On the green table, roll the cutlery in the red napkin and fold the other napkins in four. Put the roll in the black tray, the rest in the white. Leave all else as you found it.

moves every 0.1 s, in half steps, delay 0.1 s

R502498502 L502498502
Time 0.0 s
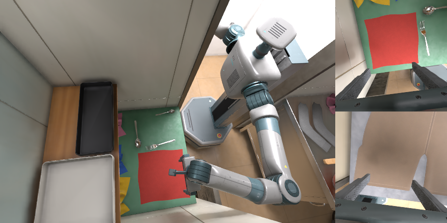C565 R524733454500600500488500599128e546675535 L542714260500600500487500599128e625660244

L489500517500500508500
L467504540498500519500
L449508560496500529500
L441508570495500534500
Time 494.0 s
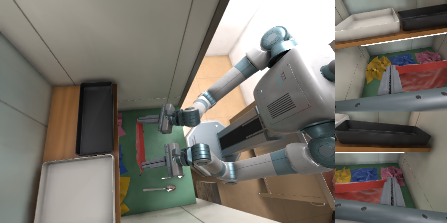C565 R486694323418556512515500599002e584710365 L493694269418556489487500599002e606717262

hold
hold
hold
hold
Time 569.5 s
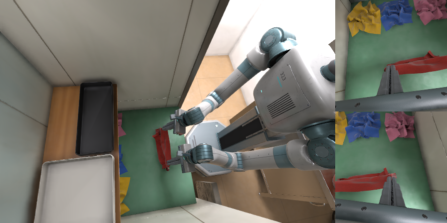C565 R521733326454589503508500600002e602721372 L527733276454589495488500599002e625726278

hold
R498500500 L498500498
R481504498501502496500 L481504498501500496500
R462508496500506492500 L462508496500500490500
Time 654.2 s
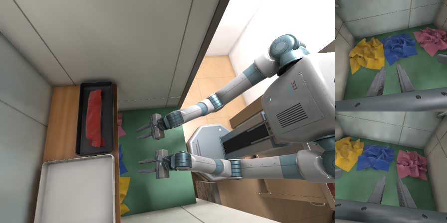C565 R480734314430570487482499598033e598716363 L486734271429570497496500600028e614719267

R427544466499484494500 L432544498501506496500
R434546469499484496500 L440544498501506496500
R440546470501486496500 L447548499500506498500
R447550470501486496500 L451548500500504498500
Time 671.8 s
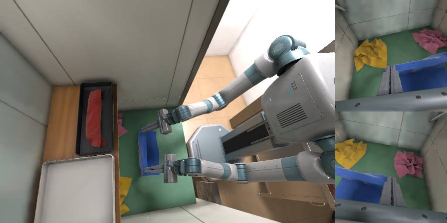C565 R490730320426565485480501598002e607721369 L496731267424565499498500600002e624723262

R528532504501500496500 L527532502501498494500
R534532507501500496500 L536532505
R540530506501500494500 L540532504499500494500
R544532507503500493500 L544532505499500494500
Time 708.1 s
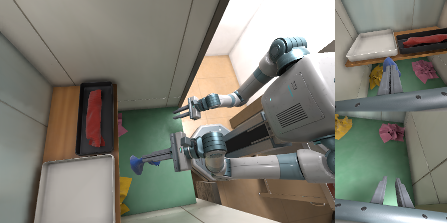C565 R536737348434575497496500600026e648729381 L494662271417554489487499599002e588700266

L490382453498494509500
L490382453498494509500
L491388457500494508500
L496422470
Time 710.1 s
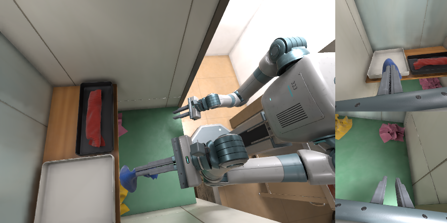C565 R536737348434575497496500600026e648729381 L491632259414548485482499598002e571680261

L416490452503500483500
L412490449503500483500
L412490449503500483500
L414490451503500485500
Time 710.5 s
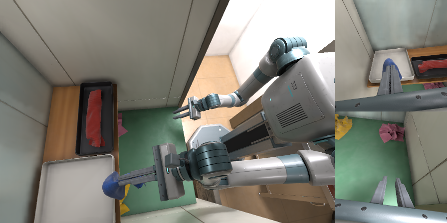C565 R536737348434575497496500600026e648729381 L478631252419556485482500598002e565670257

L417490454503500485500
L421494457503500485500
L429500462501500487500
L436506467502500489500
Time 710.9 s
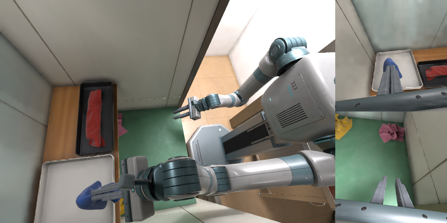C565 R536737348434575497496500600026e648729381 L462630243425565486482500598002e560656253

L443512473502500491500
L448514478503500493500
L453520481501500494500
L460526484501500494500
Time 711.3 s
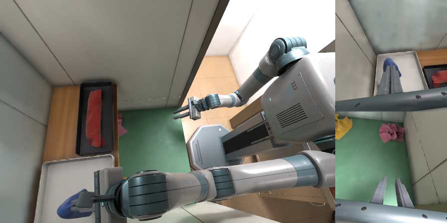C565 R536737348434575497496500600026e648729381 L450632238430570488482499598002e557645251

L471534488501500494500
L482540492501500496500
L491528494
L498514498500500498500
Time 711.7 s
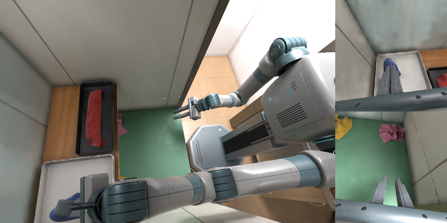C565 R536737348434575497496500600026e648729381 L444639235433573488482499598002e556641250

L502500500
hold
hold
hold
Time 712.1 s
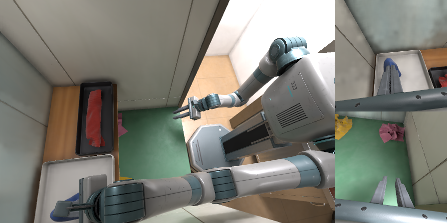C565 R536737348434575497496500600026e648729381 L443641235434574488482500598002e556641250

hold
L504496501
hold
hold
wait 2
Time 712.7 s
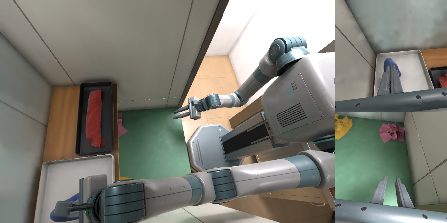C565 R536737348434575497496500600026e648729381 L443641235434574488482500598002e556641250

hold
hold
L503510504
L503524504
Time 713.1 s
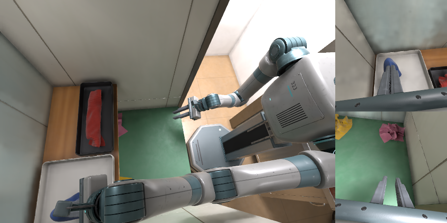C565 R536737348434575497496500600026e648729381 L443641235434574488482500598002e556641250

L502532510496500501500
L499530516494500499500
L499526525492500500500
L498522529491500498500
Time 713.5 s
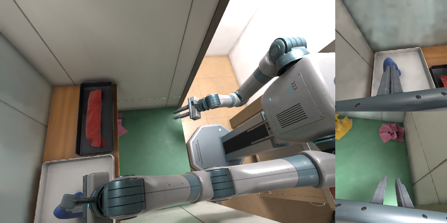C565 R536737348434575497496500600026e648729381 L443646237434574486482502598002e557645251

L499522533491500498500
L499522533491500498500
L498524531489500498500
L498526531490500500500
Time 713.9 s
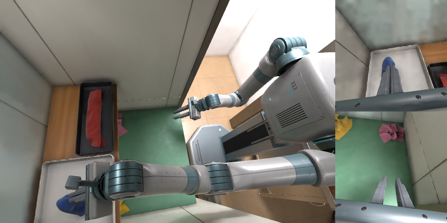C565 R536737348434575497496500600026e648729381 L442651242435574482482508598002e557648255

L498526531490500500500
L498528531491500498500
L498528531491500498500
L498528529491500498500
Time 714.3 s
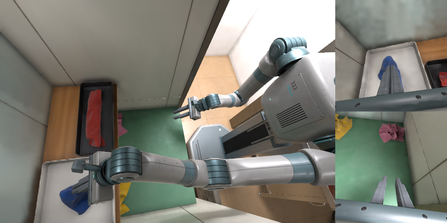C565 R536737348434575497496500600026e648729381 L441656248436573478482514597002e558651258

L496528531490500500500
L498526529492500500500
L500518520494500499500
hold
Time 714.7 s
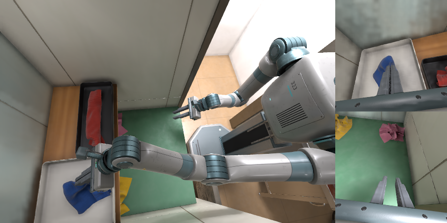C565 R536737348434575497496500600026e648729381 L440662253436572474482520596002e558653262

hold
hold
hold
L501506512496500499500
L499516523494500499500
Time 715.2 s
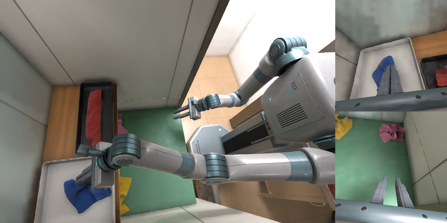C565 R536737348434575497496500600026e648729381 L440662254436572473482520596002e558653263

L496522531491500498500
L496524531491500498500
L498522529489500498500
L498522529492500500500
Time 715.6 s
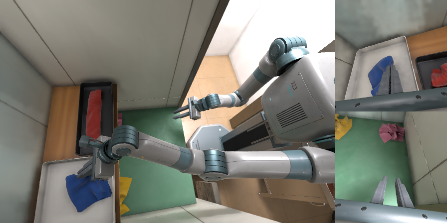C565 R536737348434575497496500600026e648729381 L439666259437572469482526595002e558653267

L500522529492500500500
L499522525492500500500
L499522523491500498500
L498522521491500498500
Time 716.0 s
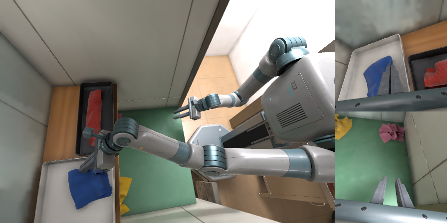C565 R536737348434575497496500600026e648729381 L438671264438570465483531593002e558654270

L501514514
L503506505
hold
hold
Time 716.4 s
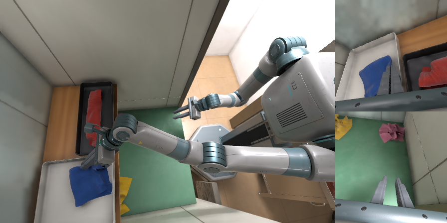C565 R536737349434575497496500600026e648729381 L438674267438569463483534592002e559653273

hold
hold
L500498498501496506500
L495498497502492512500
L493500497505488515500
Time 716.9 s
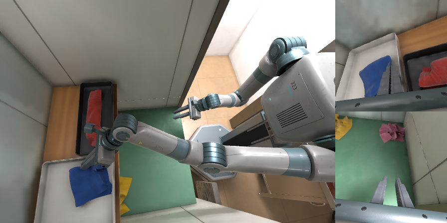C565 R536737348434575497496500600026e648729381 L438674266438569463482534592002e559653273

L491498498505488515500
L491498496503488516500
L491498496503488516500
L493500495505488515500
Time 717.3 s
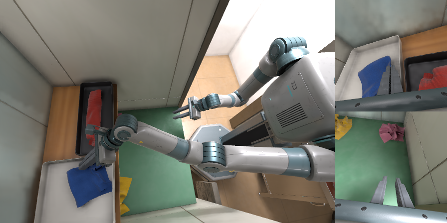C565 R536737348434575497496500600026e648729381 L436674266435564460472529592002e559655274

L493498497505488515500
L493498495505486515500
L493498497503488514500
L497498496502492510500
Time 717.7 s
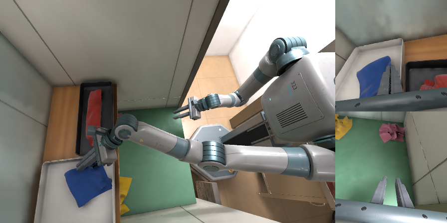C565 R536737348434575497496500600026e648729381 L434674265432559457463523590002e560656275

L500500498
hold
hold
hold
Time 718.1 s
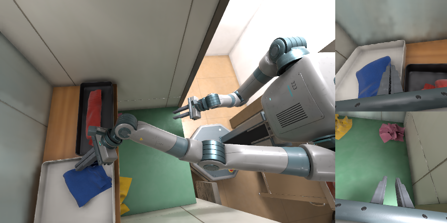C565 R536737348434575497496500600026e648729381 L433674265431557455459521589002e560656275

hold
L505496497500498500510
L509494492500498500514
L510494488
L508494488
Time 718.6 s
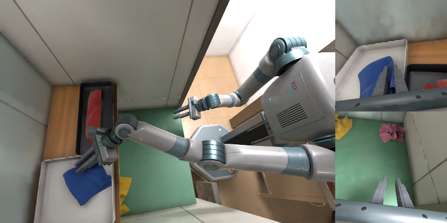C565 R536737348434575497496500600026e648729381 L433674265432557454458521588016e560656275

L506494491
hold
hold
hold
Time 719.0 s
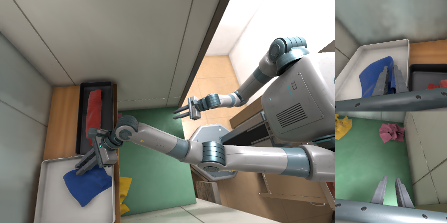C565 R536737348434575497496500600026e648729381 L434673263432557454458521588016e560657274

L502482500502502500500
L500468498506504499500
L499456494508504498500
L500456492507506496500
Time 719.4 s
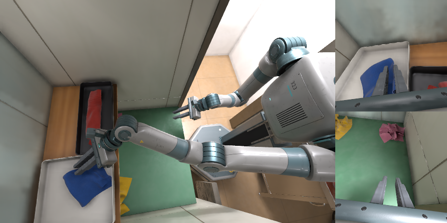C565 R536737349434575497496500600026e648729381 L433670263431558456459519589016e560656274

L504454489509508496500
L507452484511510494500
L512452479515512493500
L513452477514514491500
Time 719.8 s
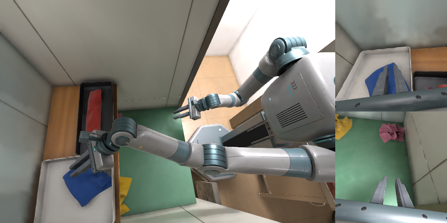C565 R536737348434575497496500600026e648729381 L433662261431563464465515592016e558652271

L514450479514514491500
L514450479514514491500
L516452478515512493500
L516450478515512493500
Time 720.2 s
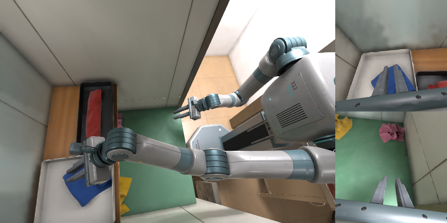C565 R536737348434575497496500600026e648729381 L435654257432570476473508596016e556647266

L516452478512512491500
L514452479512512491500
L512468487509508494500
L507482494
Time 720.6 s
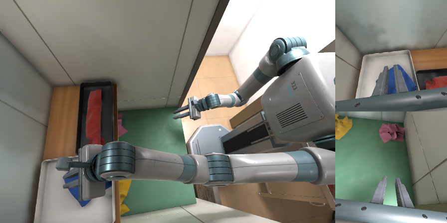C565 R536737348434575497496500600026e648729381 L437646253435574487481501598016e555640261

hold
hold
hold
L534494507498502502500
L566492515499504504500
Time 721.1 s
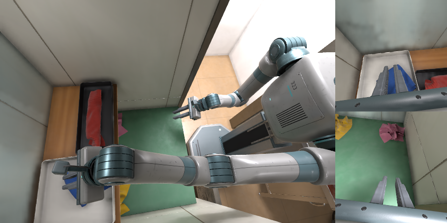C565 R536737348434575497496500600026e648729381 L438645252435575488482500598016e555638260

R502498500 L590494520499504506500
L596492521499504506500e523588495
L597494522499504504500
L595494523499504504500
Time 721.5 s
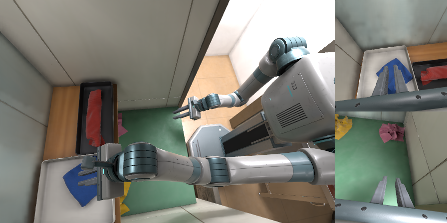C565 R536737348434575497496500600026e648729381 L451643255432572489484500599016e558653260

L593494523501504504500
L588494522500504502500
L563494517
L533496509500502500500
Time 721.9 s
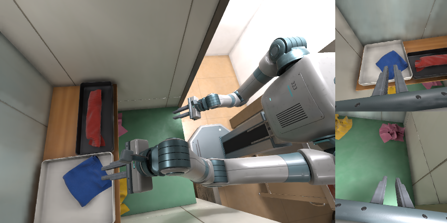C565 R536737348434575497496500600026e648729381 L467642259429570491487499599016e563665260

hold
hold
hold
L526510509499502506503
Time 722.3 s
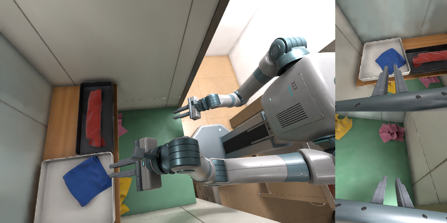C565 R536737348434575497496500600026e648729381 L471642260429570491487499599016e563666261

L548522516499504513505
L566534523497504517500
L568534522498506519503
L564540523498506519500
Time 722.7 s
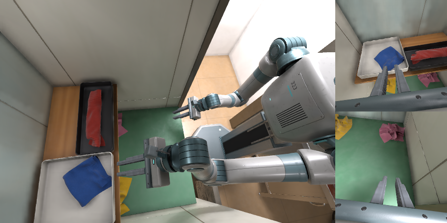C565 R536737348434575497496500600026e648729381 L477646262425565492489499599021e568676261

L556546525497506517500
L545558529498506511500
L533568532500506502503
L522576534501506496500
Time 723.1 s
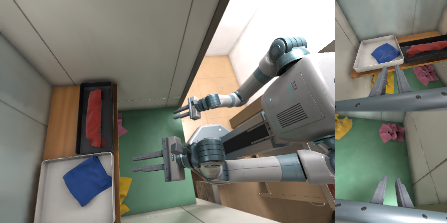C565 R536737348434575497496500600026e648729381 L487654267418557494493500600024e579691262

L516582537501508494500
L512586538499508494500
L512586536499508496503
L512586536501506496500
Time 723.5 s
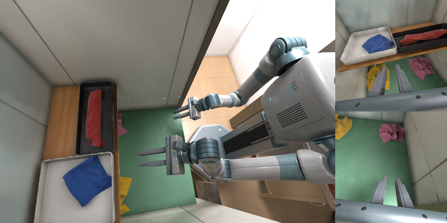C565 R536737348434575497496500600026e648729381 L491669273419559498497500600027e588701265

L512586536501506496500
L512586536501508496500
L512586536499508496503
L512586536499508496500
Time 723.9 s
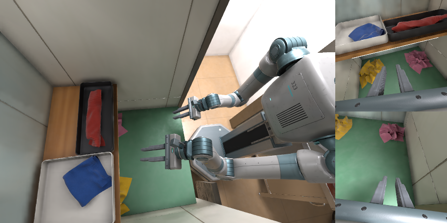C565 R536737348434575497496500600026e648729381 L492685280421562501502500600030e598709267

L510586537501508494500
L506584540501508494500
L502582540501506496500
L491580545499508496500
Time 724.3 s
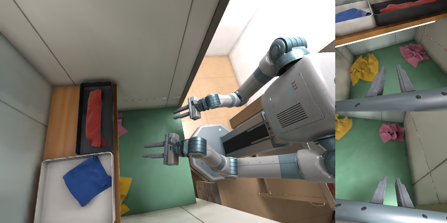C565 R536737348434575497496500600026e648729381 L494701287424564505506500600033e607714268

L482578549499508496500
L470576551499510496500
L465576555499510496500
L463572555499510496500
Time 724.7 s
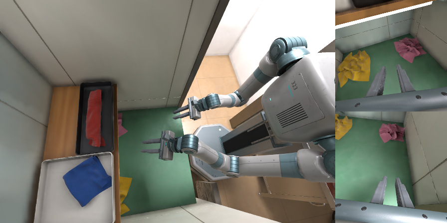C565 R536737348434575497496500600026e648729381 L490716295426566508511500599033e610716271

L461572555499510496500
L461572555501508496500
L461572555501508496500
L461570555501510496500
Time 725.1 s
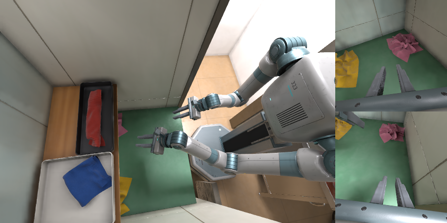C565 R536737348434575497496500600026e648729381 L483730305428569512517500599033e607714274

L461570555499510496500
L460570553499510496500
L464566553499508496500
L474544534500506498500
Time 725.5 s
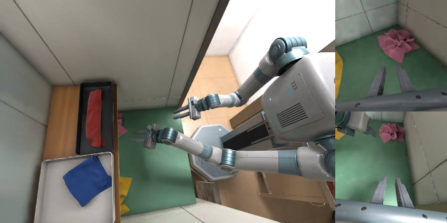C565 R536737348434575497496500600026e648729381 L475744316431571516523500597033e602710279

hold
L498500502
hold
hold
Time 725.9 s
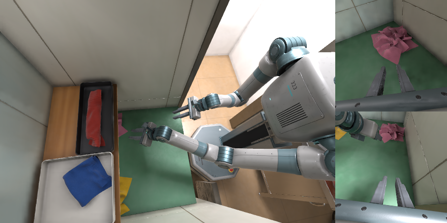C565 R536737348434575497496500600026e648729381 L472750320432571518525500597033e598707281

hold
L502498500
hold
L500498500
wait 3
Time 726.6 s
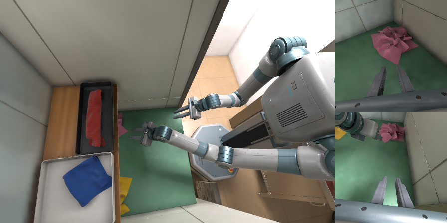C565 R536737348434575497496500600026e648729381 L472750320432571518525500597033e598707281

L485504507500494502500
L469512517500488502496e469472519
L458518525501484504500e456460522
L456520526501484504500e449452519
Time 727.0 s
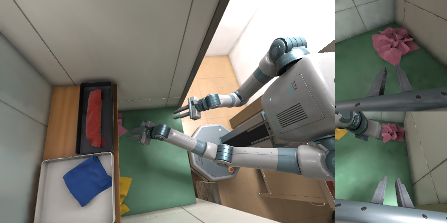C565 R536737348434575497496500600026e648729381 L468751322431571515521500598029e596705283

L460520525501484504500e450448523
L465518520501484504500e450446525
L473518516500488502500e456448524
L480518512500494502497e461454520
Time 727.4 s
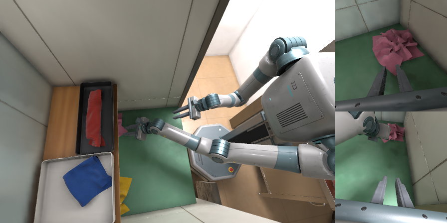C565 R536737348434575497496500600026e648729381 L461756327428569508511500599029e587697287

L487518507500496500497e467458517
L493516504e472464514
L496510501
hold
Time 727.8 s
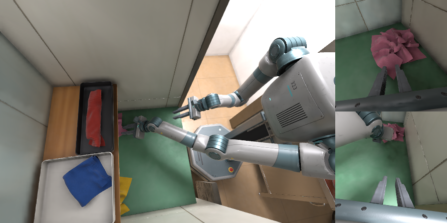C565 R536737349434575497496500600026e648729381 L458759328428569506508500600026e581690290

hold
hold
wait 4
L505496497
hold
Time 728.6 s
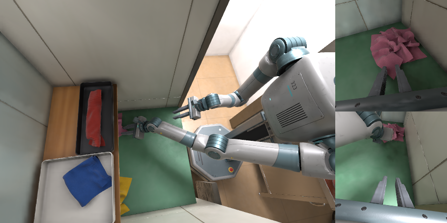C565 R536737349434575497496500600026e648729381 L457760328428569506508500600026e581688290

hold
hold
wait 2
L504502499
L504506499500500500496
